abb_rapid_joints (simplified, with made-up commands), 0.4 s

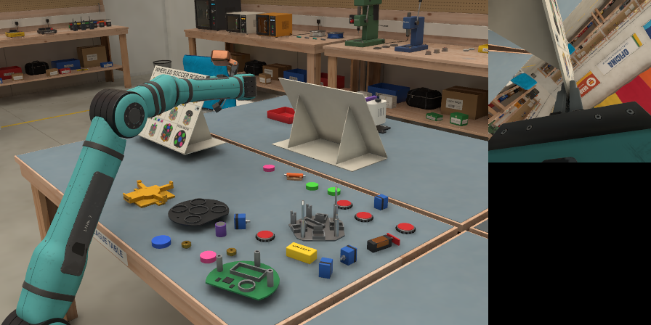R joints -19 30 68 83 78 -67, 867 513 258, -15 98 -15, -87 -6 49, 3. Base. Camera -100 -1189 670, 52 78 -34, 82 -56 -4
MoveAbsJ [-19.4,30.0,68.3,83.0,78.4,-67.1], v10, fine, tool0;
g_MoveTo 2.8;
Set_base [0.0,0.0,0.0];

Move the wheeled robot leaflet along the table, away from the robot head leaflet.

MoveAbsJ [-20.5,31.3,69.3,84.5,77.1,-68.8], v100, fine, tool0;
g_MoveTo 0.1;
Set_base [0.0,0.1,0.0];
